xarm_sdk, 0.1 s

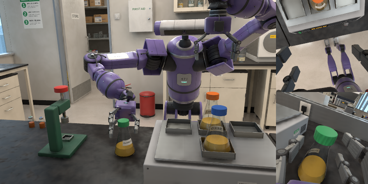R 710 -232 1005, 97 17 -17, 19 -98 8, 84. L 549 116 1249, 0 0 -100, 0 -100 0, 128. Camera 1524 -11 1390, -94 -19 -27, -18 98 -3
right.set_servo_cartesian([709.8, -232.0, 1005.1, 155.8, -79.0, 34.5])
right.set_gripper_position(555)
left.set_servo_cartesian([548.6, 116.1, 1249.3, 180.0, 0.0, 0.0])
left.set_gripper_position(850)

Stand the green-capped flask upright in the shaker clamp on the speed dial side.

right.set_servo_cartesian([709.7, -232.0, 1005.1, 155.8, -79.0, 34.5])
right.set_gripper_position(290)
left.set_servo_cartesian([548.5, 116.2, 1249.3, 180.0, 0.0, 0.0])
